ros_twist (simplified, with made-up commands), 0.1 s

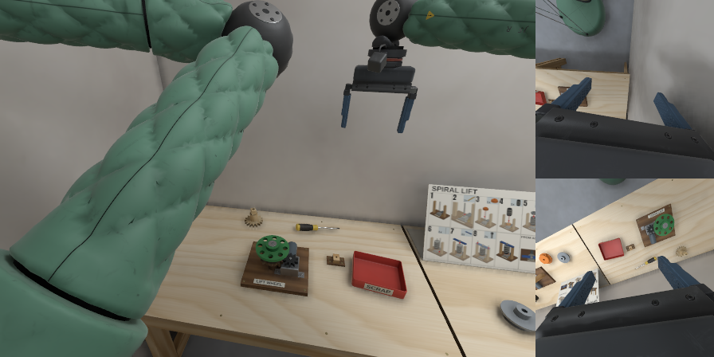R 739 -13 590, 0 0 -100, 0 100 0, 110. L 272 597 602, 0 0 -100, 0 100 0, 110. Base. Head 19 29. Camera 148 32 751, 82 29 -49, 33 -94 0

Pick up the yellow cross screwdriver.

right_twist: {linear: {x: 0.001, y: -0.005, z: 0.000}, angular: {x: 0.00, y: 0.00, z: 0.00}}
right_gripper: {position: 0.110}
left_twist: {linear: {x: -0.001, y: -0.005, z: 0.003}, angular: {x: 0.00, y: 0.00, z: 0.00}}
left_gripper: {position: 0.110}
cmd_vel: {linear: {x: 0.053, y: -0.112}, angular: {z: 0.34}}
head: {pan: 0.00, tilt: 0.00}
